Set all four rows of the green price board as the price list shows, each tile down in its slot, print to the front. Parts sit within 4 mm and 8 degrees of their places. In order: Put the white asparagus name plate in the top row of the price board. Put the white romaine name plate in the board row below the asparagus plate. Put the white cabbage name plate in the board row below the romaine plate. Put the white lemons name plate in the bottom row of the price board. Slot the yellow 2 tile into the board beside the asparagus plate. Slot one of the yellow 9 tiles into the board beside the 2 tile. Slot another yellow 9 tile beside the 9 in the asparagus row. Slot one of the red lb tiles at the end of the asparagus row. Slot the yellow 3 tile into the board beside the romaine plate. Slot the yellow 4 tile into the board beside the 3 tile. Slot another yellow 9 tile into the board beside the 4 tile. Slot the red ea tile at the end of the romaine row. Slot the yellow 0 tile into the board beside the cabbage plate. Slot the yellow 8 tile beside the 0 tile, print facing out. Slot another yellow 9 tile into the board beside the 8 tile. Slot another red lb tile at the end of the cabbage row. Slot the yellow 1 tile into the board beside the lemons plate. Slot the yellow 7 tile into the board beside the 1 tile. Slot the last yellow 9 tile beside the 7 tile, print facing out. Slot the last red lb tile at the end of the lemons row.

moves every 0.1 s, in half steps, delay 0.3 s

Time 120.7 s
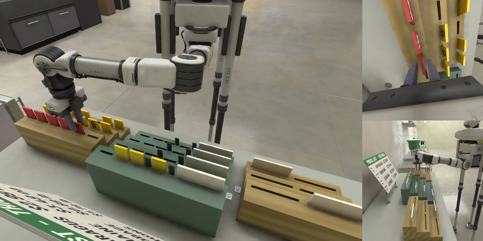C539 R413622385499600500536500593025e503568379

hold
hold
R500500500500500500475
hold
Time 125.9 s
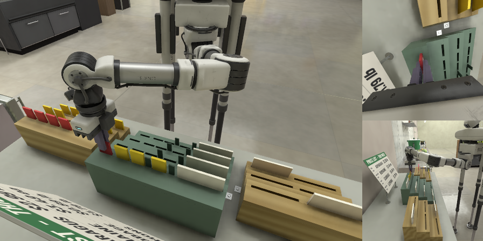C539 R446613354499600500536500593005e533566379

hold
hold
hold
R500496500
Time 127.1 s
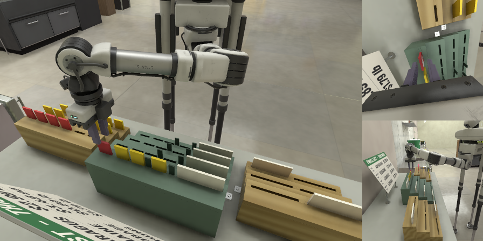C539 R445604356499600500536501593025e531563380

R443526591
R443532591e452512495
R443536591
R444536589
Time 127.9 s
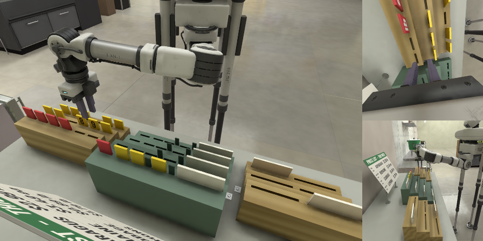C539 R424611390499600500536500593025e515562379

R444540589
R445544587
R446552584
R453560573
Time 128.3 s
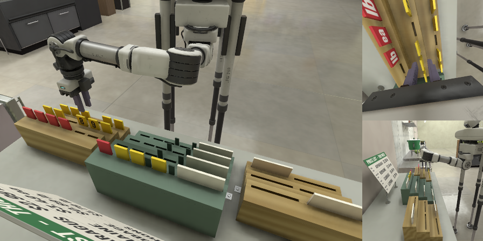C539 R412619408499600500536500593025e501563381

R465570557
R478572536
R490564518
R498548506
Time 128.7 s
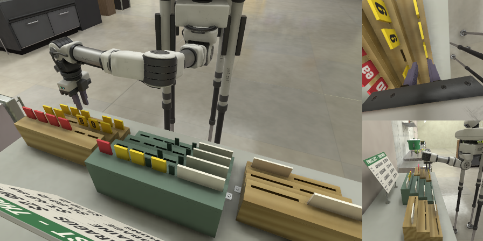C539 R402630425500600500536500593025e485567385

R500528500
R500512500
hold
hold
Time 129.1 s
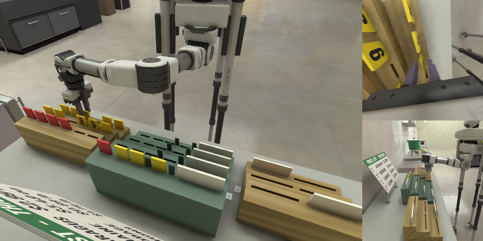C539 R400642428499600501536500593025e480573386

R501500498499500502475
hold
R500500500500500500500
hold
hold
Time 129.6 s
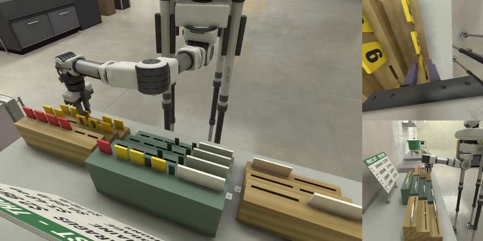C539 R400643428499600501536500593025e480574386

hold
R500498500
R500488500
R500474500
R500452500
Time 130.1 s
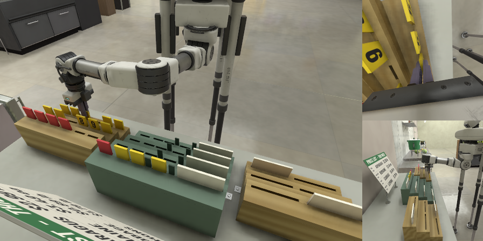C539 R400643428499600501536500593005e480574386

R503434497
R513420490
R527420479
R550428460
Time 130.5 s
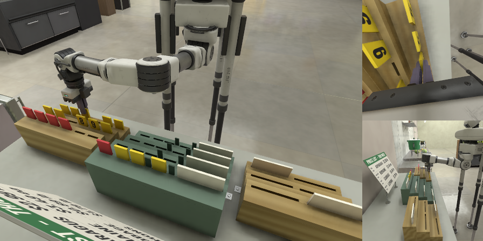C539 R400638428499600501536500593005e481571386

R569440445e580480476
R582456435
R587468431
R587476429
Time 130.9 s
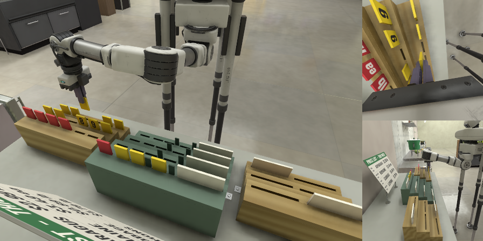C539 R405622424498600500536500593005e488563385

R587478429
R587480429
R587482429
R589482430
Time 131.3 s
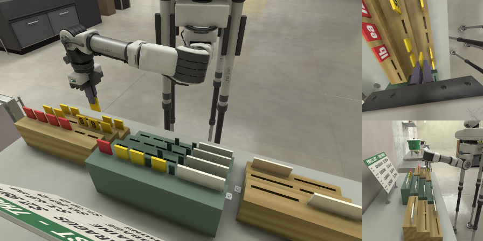C539 R423614410498600501536500593005e509562380

R589480430
R589480430
R589480430
R589480430
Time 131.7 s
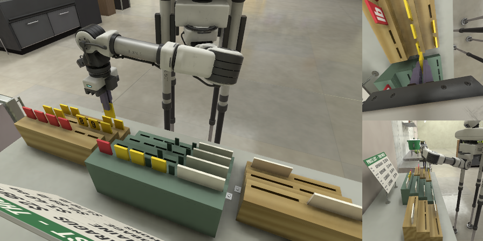C539 R441610396498600500536500593005e530562379

R588480431499500497500
R587482431e574480536
R587482429e568478538
R589484430e563492536
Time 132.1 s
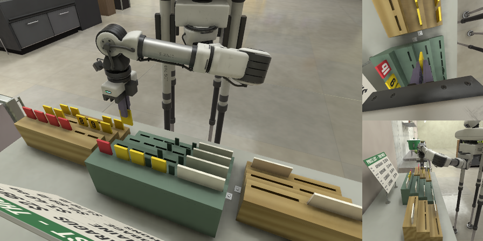C539 R459606381498600500536500593005e549564383

R587492431
R581508435e547508527
R567522446e538492527
R546540463e530496522
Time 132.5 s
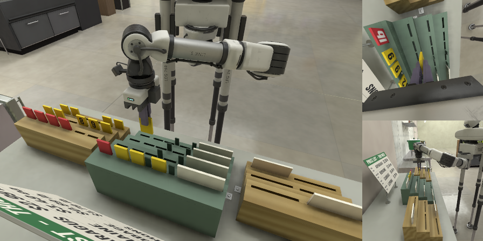C539 R477602367499600500536500593005e563562391

R524552480e521510511
R510556491e511524500
R503546499
R500528500
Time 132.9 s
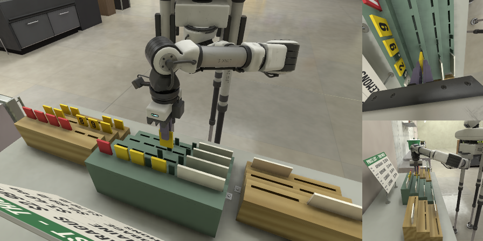C539 R491608355499600500536500593005e572563396

R498514499
hold
hold
hold
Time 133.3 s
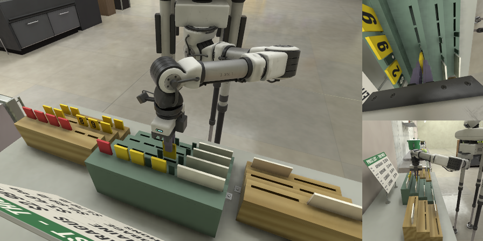C539 R492616355499600500536501593005e573566396

R499506502
R499512502
R500520500
R500524500
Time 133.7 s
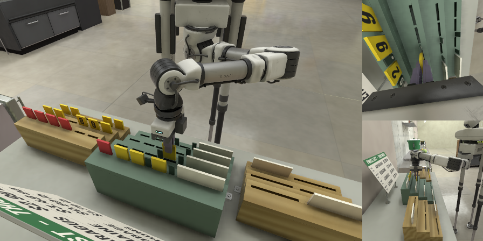C539 R492617355499600500536501593005e572566395

R500524500
R500520500
R500512500
hold
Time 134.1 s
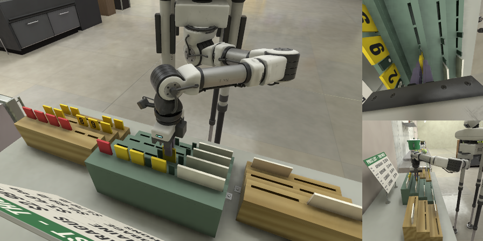C539 R492621355499600500536501593005e573568395

hold
hold
R500500500500500500520
hold
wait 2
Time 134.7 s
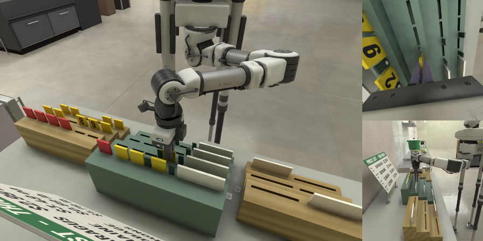C539 R492623355499600500536501593005e573569395

hold
hold
R500494500
R500486500
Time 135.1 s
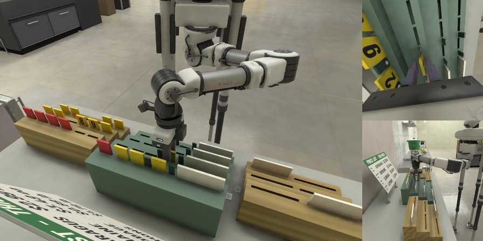C539 R492623355499600500536501593025e573569395

R497470503
R493452506
R477444518
R453450534
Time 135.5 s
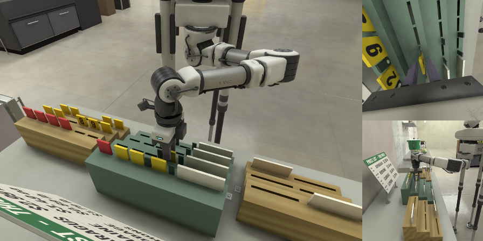C539 R492621355499600500536501593025e573569395

R429468552
R417486562
R410502568
R410512568
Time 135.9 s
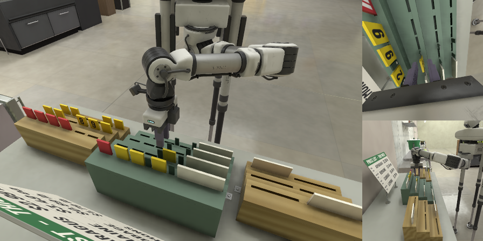C539 R485611360499600499536501593025e570563394

R407518569
R408518567
R408518567
R410518568
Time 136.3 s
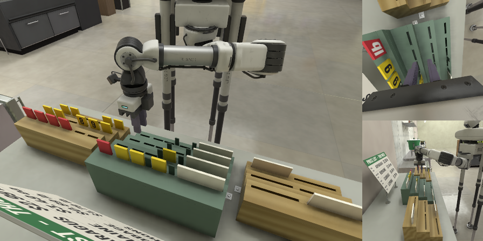C539 R467611373500600500536500593025e558559389

R409518570
R407516569501500503500
R407518569
R408518567
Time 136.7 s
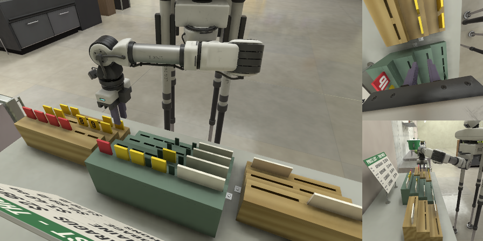C539 R448615387500600500536500593025e541557383

R410518568
R409516570
R409516570
R410518568
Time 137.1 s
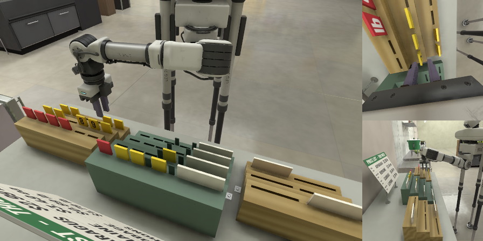C539 R430619401499600500536500593025e521557381

R410520568
R410522568
R411528566
R413538565
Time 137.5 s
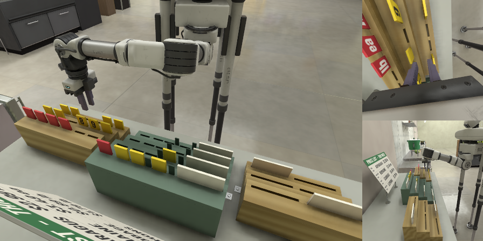C539 R411622415499600501536500593025e499557383

R428550556
R445560542
R468564523
R485558509
